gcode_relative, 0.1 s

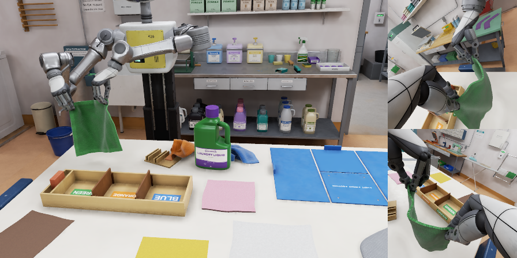R 654 -216 285, -13 27 -95, 94 34 -3, 0, tips 17 42 136, 20 57 136, 6 55 136, -11 51 131. L 656 -59 317, 0 0 -100, -69 72 0, 0, tips 17 -44 135, 25 -57 137, 6 -55 136, -11 -51 132. Base. Camera 1939 531 746, -91 -14 -40, -13 99 -4

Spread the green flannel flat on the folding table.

T1 G91 G1 X7.8 Y-1.7 Z2.6 A-3.1 B-1.3 C-0.7 S0.0
T2 G91 G1 X7.9 Y6.0 Z-4.2 A0.0 B0.2 C5.6 S0.0
